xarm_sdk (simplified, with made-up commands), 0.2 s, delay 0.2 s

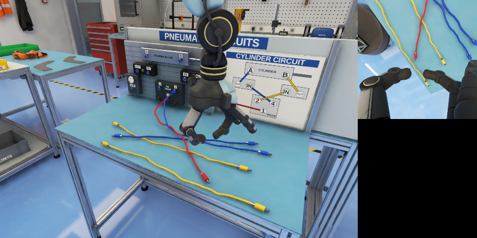R 458 -502 942, 1 -1 -100, 77 -64 1, 26, tips 0 -26 158, 30 122 159, 0 23 160, -30 124 157. Base. Camera -16 -624 1268, 80 36 -48, 41 -91 -1
arm.set_servo_cartesian([458.1, -501.8, 942.5, 179.2, -0.1, 50.3])
arm.set_gripper_position(144)
arm.move_thumb(0.0, -25.8, 157.9)
arm.move_index(30.3, 122.2, 159.3)
arm.move_middle(0.0, 23.3, 160.0)
arm.move_ring(-30.3, 124.0, 157.3)
base.move(0.0, 0.0, 0.0)

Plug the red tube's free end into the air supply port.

arm.set_servo_cartesian([447.7, -511.8, 942.3, 180.0, -0.2, 48.5])
arm.set_gripper_position(146)
arm.move_thumb(0.0, -26.2, 157.6)
arm.move_index(30.3, 125.4, 156.1)
arm.move_middle(0.0, 23.3, 160.1)
arm.move_ring(-30.3, 123.7, 157.6)
